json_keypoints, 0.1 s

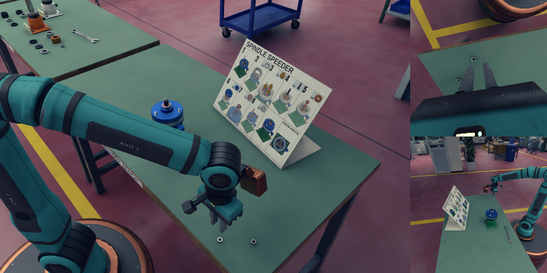R 418 -308 64, 0 1 -100, -15 99 1, 22. Camera 118 -678 789, 43 61 -66, 82 -58 -1
{"arm": {"points": [417.9, -309.6, 183.6, 421.3, -329.2, 63.4, 415.1, -287.7, 63.7]}}

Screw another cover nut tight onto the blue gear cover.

{"arm": {"points": [415.4, -322.8, 160.2, 418.6, -342.9, 40.1, 411.2, -301.6, 40.3]}}
